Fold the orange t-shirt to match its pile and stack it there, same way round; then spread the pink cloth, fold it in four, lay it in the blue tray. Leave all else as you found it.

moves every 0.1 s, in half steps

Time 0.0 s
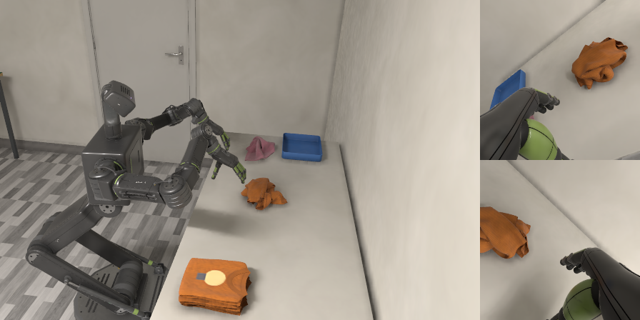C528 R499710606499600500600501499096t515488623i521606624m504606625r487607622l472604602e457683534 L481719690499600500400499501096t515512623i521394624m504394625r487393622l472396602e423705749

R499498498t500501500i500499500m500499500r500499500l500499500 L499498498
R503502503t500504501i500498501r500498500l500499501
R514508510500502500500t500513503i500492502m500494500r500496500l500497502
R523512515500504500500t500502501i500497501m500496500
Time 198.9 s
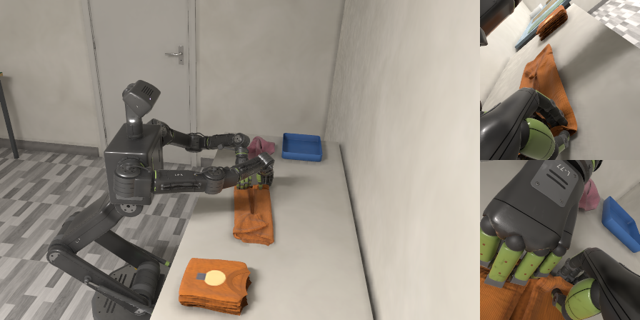C528 R537759665500600497511503599004t516542620i521560623m505564623r487563622l472565610e484705590 L512758667501599487494513599007t516462621i521442624m504437624r487440622l472438610e452735733

R498502494t501507498i500493499m500496500r500497500l500497500 L498506496t500497500r500502500
R498504492t501508498i500492498r500497500 L498506496t501491497i500505499m500504499r500502500l500502500
Rt501509497m500496499r500497500l500497500 L498504496t501490496i500505498m500504499r500502500
R500504492t501509497i499490497m500496499r500497500l500497500 Lt501488495i500507498m500504499r500502500l500502500
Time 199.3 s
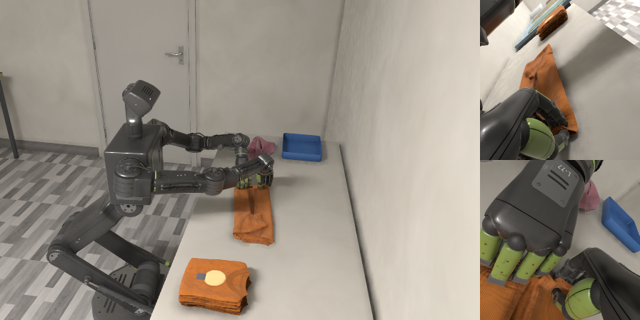C528 R537759664500600497511503599002t516543620i521559624m505561624r487560622l472562610e484705589 L512758667501599487493513599003t516459621i521443624m504440624r487442622l473440610e452735732

R500504490t501509497 L498504496
Rm500496499r500498500 L498504494t502488496m500504500
R498504490498500500500t501510496i500489497r500498500l500499500 Li499507498r500502500l500501500
Rt501511496m500496499l500498500 L500506496t502487495i499508497m500504499l500502500
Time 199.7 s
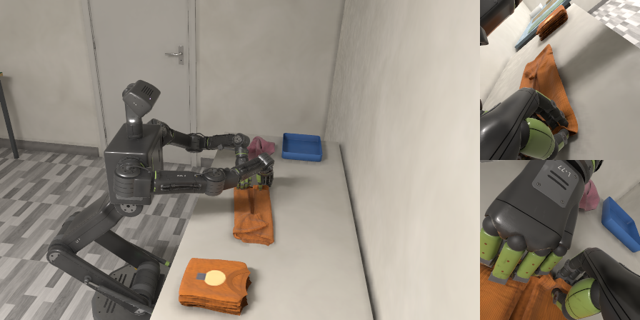C528 R537758664500600497511503599001t516543621i521559625m504560624r487557622l472559610e484705588 L512758666501599487493513599001t516459621i521444624m504442624r487443622l473442610e452735732

R500506492m500496499 L500506496t502486495i499509497m500504499r500502500
R500506492i499488496m500495499r500498500 L498504494
R498506490t501512496l500499500 Lr500501500l500501500
Rt501512495 Lt502486494i500510497m501504499r500502500l500502500
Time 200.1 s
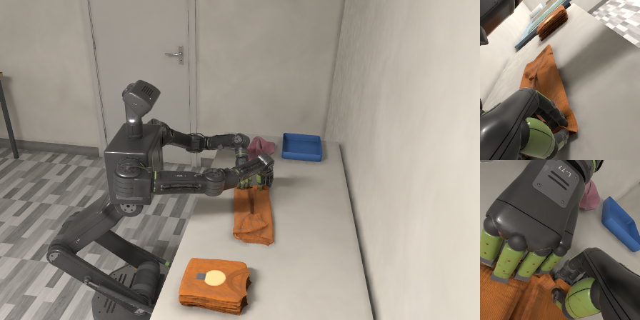C528 R537758663500600497511503599001t516543621i521559625m504559625r487555622l472557610e485705587 L512758666501599487494513599000t515458622i520443624m504443624r487446622l473444610e453735732

R500504492t501513495i499487496m500495498r500498499l500498500
Rm500494498 Lt502485494i500511497m500505499
Li499511496
Rt501514494i499486495r500498500 Lr500501500
Rl501499500 Lt502483493i499511496m501505498l500501500
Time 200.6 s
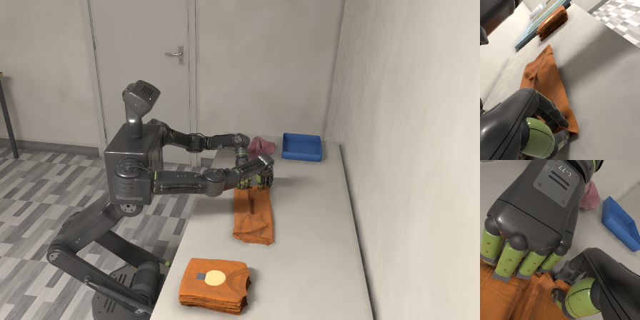C528 R537758663500600497511503599001t516543622i521559626m504558625r487553622l472555610e485705587 L512758666501599487494513599000t515459622i520444625m504444624r487447622l473445610e453735732

Lr500501500
Rm500494498
Lm500505498
hold
Rt501515494
R498496492500500500500i499486495 L498496496
R498480490502500500500 L498480494504500502500
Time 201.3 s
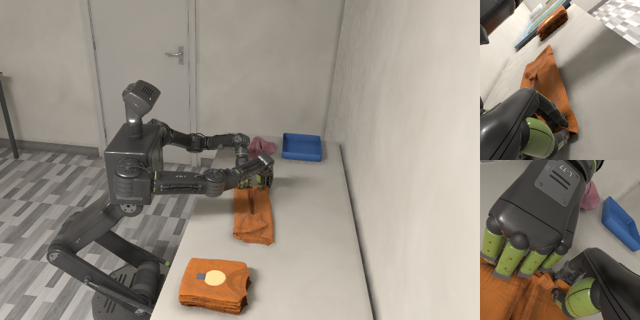C528 R537758662499600497511503599000t516543622i522558626m504558625r487553622l473554610e485705586 L512757666501599487494513599000t515459622i520444625m504444624r487448622l473446610e453735732

R500464488504500498500r500499500l500499500 L498464490r500501500l500501500
R498452486504500498500t501516493m500494497 L498454486504500500500i500512495
R496450484504500500500i498485494 L498450482506500500500
R496448482506500500500 L498450480506500500500
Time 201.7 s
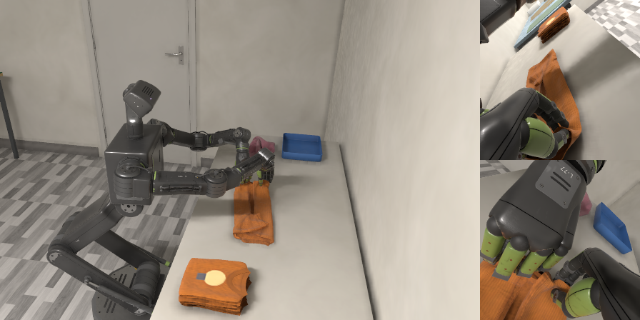C528 R537749660500600500511500599000t516543622i522558626m503557625r487552622l473553610e486702580 L512749663500600491493509599000t515458622i521444625m504445624r487448622l473447610e458732730

R497450474506500500500i498485495e505476464 L497450474504500500500
R497450466506500500500e507472460 L497448466504500500500
R497450460506500500500m501494498 L497450460504500500500
R495450454506500500500r500499500 L497452454504500500500
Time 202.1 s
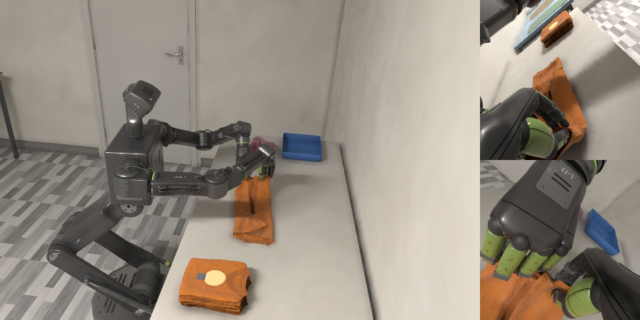C528 R537737652501600505511495599000t516542622i520558626m504557625r487552622l473553610e488697571 L512737655500600495493505600000t515458622i522444625m504445624r487448622l473447610e465728726

R495454450506500500500l500499500 L497454450506500500500
R497458448506500500500t502517493i500485494 L495458448
R497460446506500500500 L497462446504500500500
R497464444506498498500m500494497 L497466442504500500500
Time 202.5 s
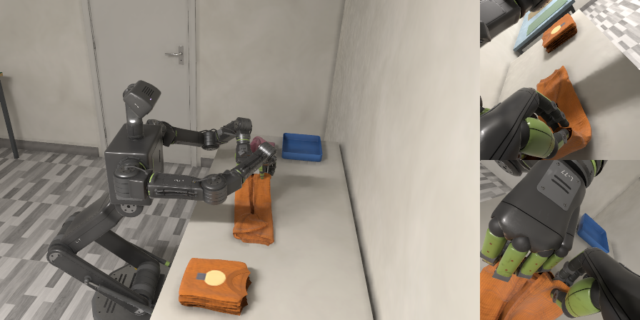C528 R537730643501600509511491599000t516542622i522558626m504557625r487551622l473552610e487695559 L511729646500600498493502600000t515458622i522444625m504445624r487449622l473447610e474723718

R497468444 L497468442504500500500
R495474444504500500500e491492452 L495474442504500500500e519490476
R495478444506500500500 L497478444504500500500e529480453
R497482444506500500500 L497480444
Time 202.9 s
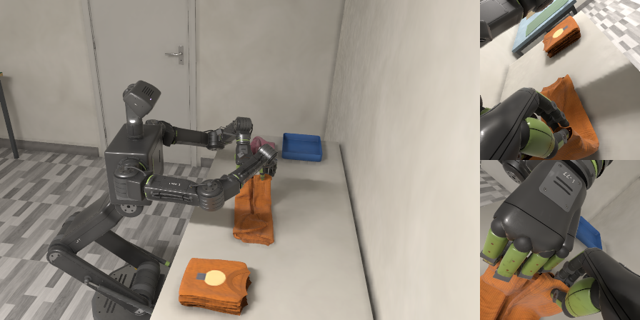C528 R536723629502599514510486599000t516543622i522558626m503557625r487551622l473552610e485694547 L511723632500600501494499600000t515458622i522444625m504445624r487449622l473447610e481718708

R497484448 L497484446504500500500
R497486452502500500500 L497488450504500500500
R497488456504500500500 L495488454
R497492458 L495490458502500500500
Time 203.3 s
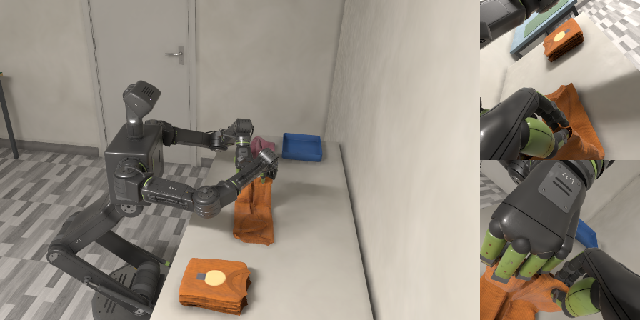C528 R536721620502599516511484598000t516543622i522558626m503557625r487551622l473552610e482695539 L511721622500600504494496600000t515458622i522444625m504445624r487449622l473447610e485715699

R497494470502500500500 L497494470
R498496488
hold
R498498502
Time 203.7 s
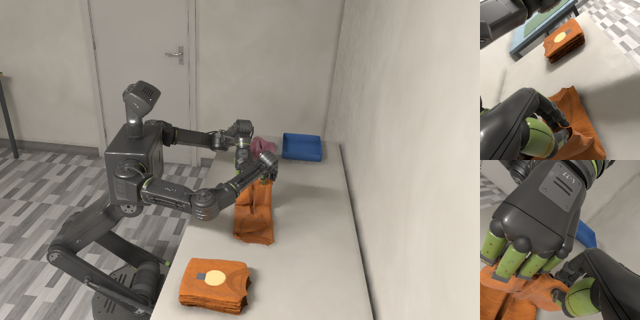C528 R536721616502598517511483598000t516543622i522558626m503557625r487551622l473552610e481695536 L511721618499600505493495600000t515458622i522444625m504445624r487449622l473447610e486714695

hold
L498498500
hold
R498498502 L498500502
R498498504
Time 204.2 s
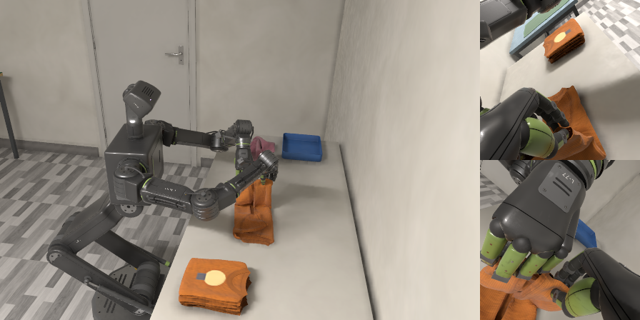C528 R536721616502599517511483598000t516543622i522558626m503557625r487551622l473552610e481695536 L511721619500600504494496600000t515458622i522444625m504445624r487449622l473447610e486714695

hold
hold
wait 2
R498490484502500500500 L496490484502500500500
R495484468504500500500 L495482468
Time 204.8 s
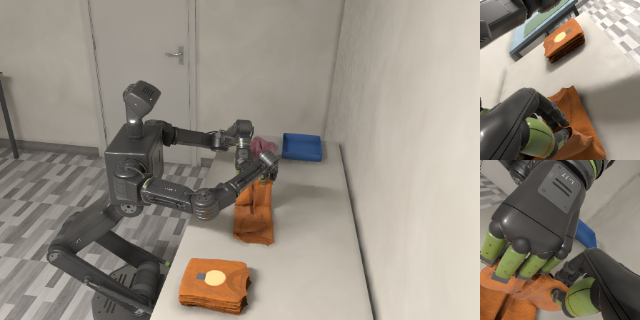C528 R536720615502598517511482598000t516543622i522558626m503557625r487551622l473552610e481695535 L511720618499600505493495600000t515458622i522444625m504445624r487449622l473447610e486713694

R495484456504500500500e487498472 L495480456504500500500
R495486454504500500500e485496472 L495484454e511468468
R497488450504500500500 L495488452502500500500e511460472
R497494448504500500500 L497490450502500500500
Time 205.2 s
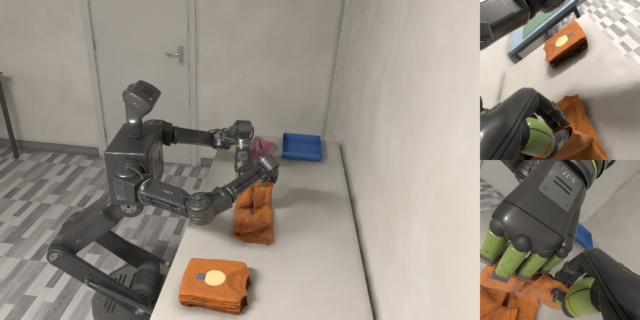C528 R536717605502598521511479597000t516543622i522558626m503557625r487551622l473552610e477695529 L510717607499600507494493600000t515458622i522444625m504445624r487449622l473447610e489707687

R497496446506500500500 L497494446504500498500
R497502444506500500500 L495500444504500498500
R497510442506500500500 L495510442504500500500
R497520442504500500500 L497518442504500500500
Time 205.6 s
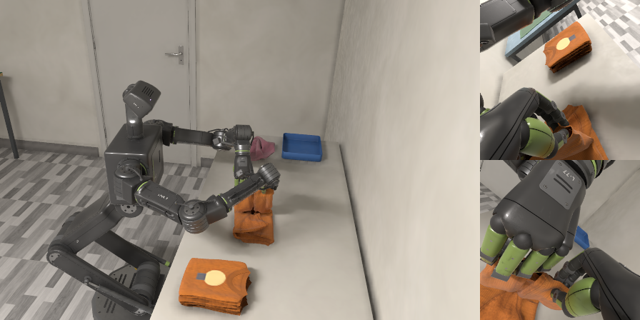C528 R535718594503597525511475596000t516543622i522558626m503557625r487551622l473552610e473699521 L510717597500599510494490599000t515458622i522444625m504445624r487449622l473447610e490703676

R497526444504500500500 L497526444504500500500e497494456
R497530448506500500500 L497530448504500500500e497484464
R497534452506500498500 L495536452504500500500e497476472
R497540456504500498500 L497540456e499474470
